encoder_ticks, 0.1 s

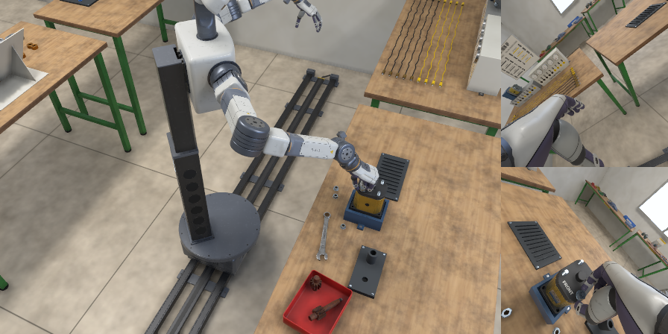R joints 32 106 -55 103 77 -32 34, 431 -597 180, -1 0 -100, 94 -33 -1, 11, tips 15 29 124, 15 66 126, 7 45 64, -10 41 58, -22 41 53. L joints 60 54 -41 65 87 -75 -40, 646 425 217, 0 0 -100, -76 65 0, 96, tips 15 10 123, 21 -103 125, 4 -104 126, -13 -104 122, -29 -103 103. Torso joints 816. Base. Camera -216 -1457 1372, 19 66 -73, 95 -30 -3
2407,3255,1417,3222,2930,1682,2433,11,15,29,124,15,66,126,7,45,64,-10,41,58,-22,41,53,2734,2657,1587,2790,3036,1196,1590,96,15,10,123,21,-103,125,4,-104,126,-13,-104,122,-29,-103,103,816,0,0,2048

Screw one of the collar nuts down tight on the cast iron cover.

2430,3249,1391,3163,3216,1716,2014,11,15,29,124,16,64,125,7,44,64,-10,41,58,-22,41,53,2733,2657,1587,2791,3036,1196,1591,96,15,10,123,21,-103,125,4,-105,126,-13,-104,122,-28,-103,103,816,0,0,2048
